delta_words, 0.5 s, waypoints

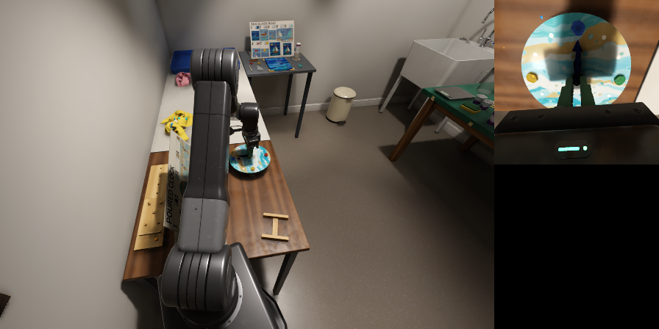R 13 693 723, 0 100 0, -28 0 96, 11. Base. Camera 775, 0 73 68, 100 0 0

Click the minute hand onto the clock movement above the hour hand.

R right 0 tipaway 0 open 15 B500500500
